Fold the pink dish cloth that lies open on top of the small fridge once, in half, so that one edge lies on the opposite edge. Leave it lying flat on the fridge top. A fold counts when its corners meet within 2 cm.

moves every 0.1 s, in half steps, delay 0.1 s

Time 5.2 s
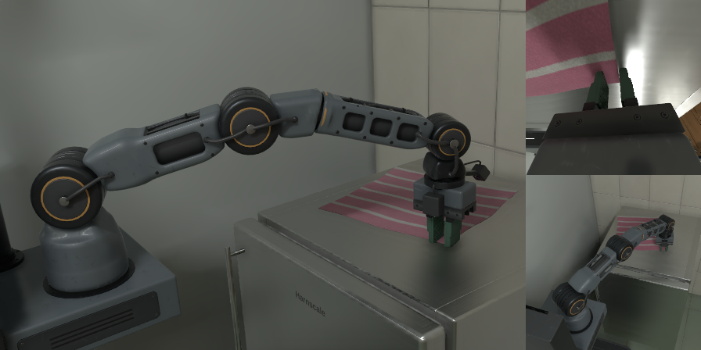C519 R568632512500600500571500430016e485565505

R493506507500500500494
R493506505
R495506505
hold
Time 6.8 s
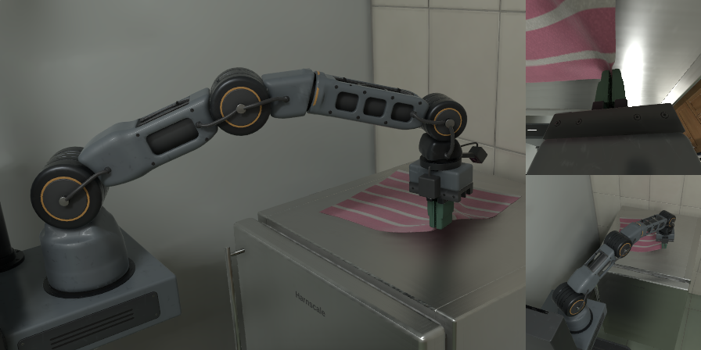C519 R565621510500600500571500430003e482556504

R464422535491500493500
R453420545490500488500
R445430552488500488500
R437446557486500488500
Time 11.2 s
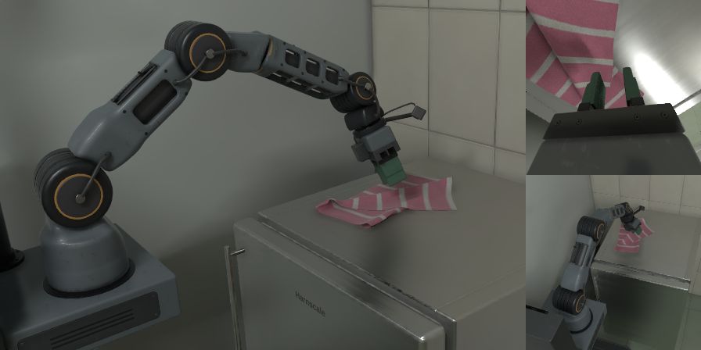C519 R556616551537591483509478403031e466538526

R579510486524528488500
R579518484522528489500
R577524486520524491500
R561530487513516492500
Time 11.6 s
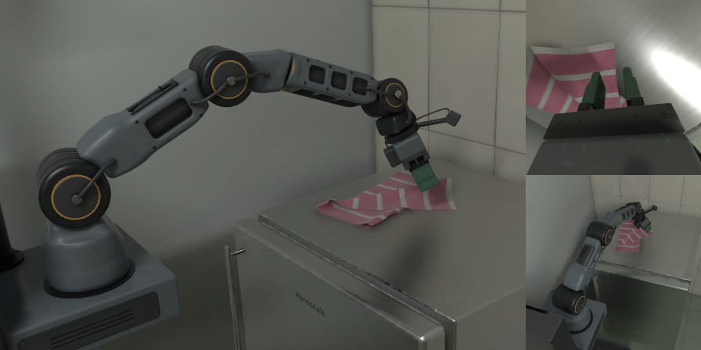C519 R572619548541591489488494401031e474549524

R540530492509510495500
R521524497
R508514499
hold
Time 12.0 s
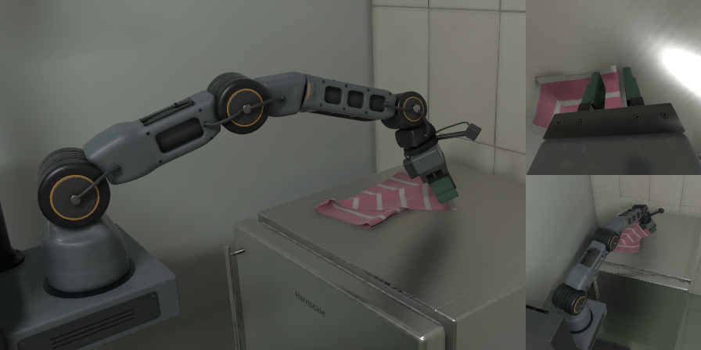C519 R580625547543590492481500402031e480562524

hold
hold
R502512502
R502522502500502500500
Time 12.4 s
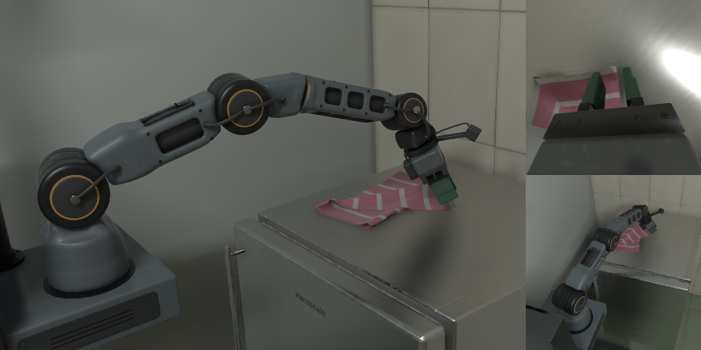C519 R580625547543590492481500402031e480562524

R502528502
R502520500500502498500
R500516500
R500510500500502500491
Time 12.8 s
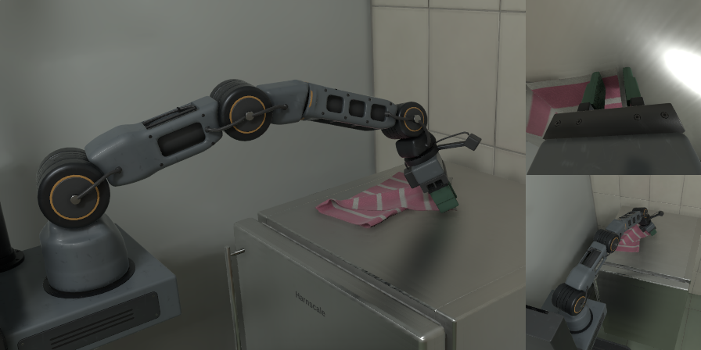C519 R580630547543590491480500402031e481565524

R500508502
R499508504500500502483
R501506506
R501506506500500502484
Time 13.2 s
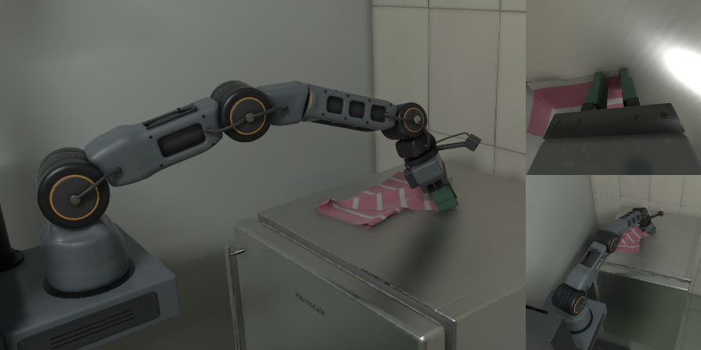C519 R580630548543590491480500402019e481566524

R501508508
R501506508498500500495
R502506510
R502508510
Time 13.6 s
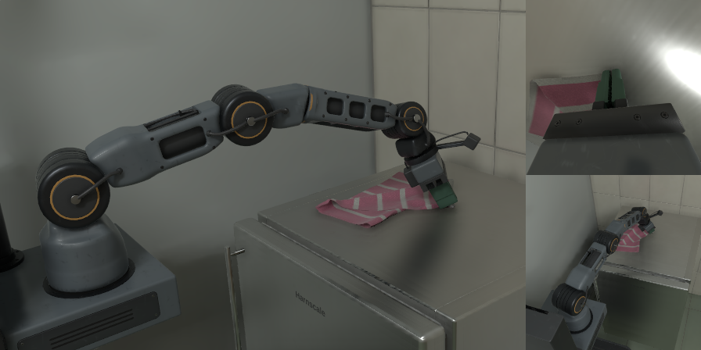C519 R581630550543590491480500402002e481568525

hold
hold
hold
R499486504500496500500
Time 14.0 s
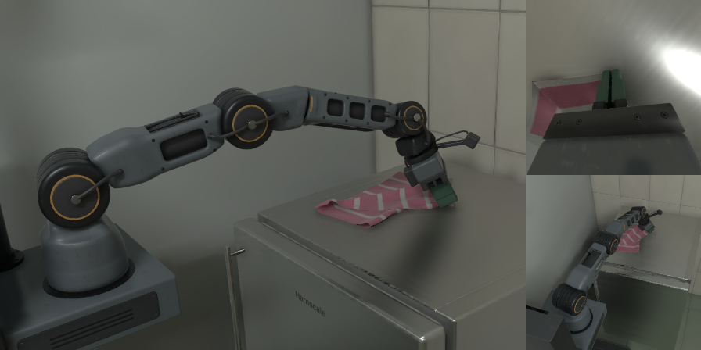C519 R581630550544590491480500402002e481569526

R496462512498490500500
R494430527495482495500
R487416545493476493500
R479420559491470493500
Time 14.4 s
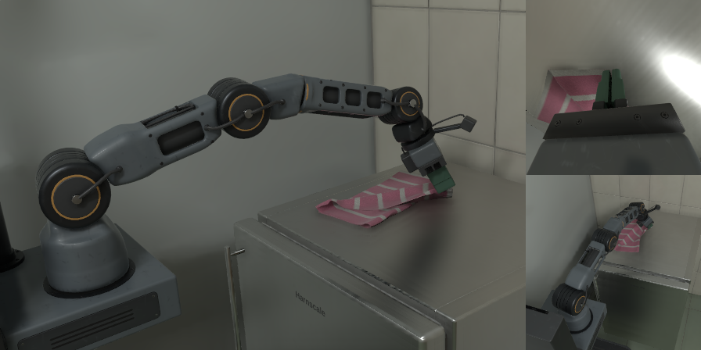C519 R580620554546588493489498401002e480565526

R471434568489466492500
R466450574489466490500
R464462577491466491500
R463478579491466491500
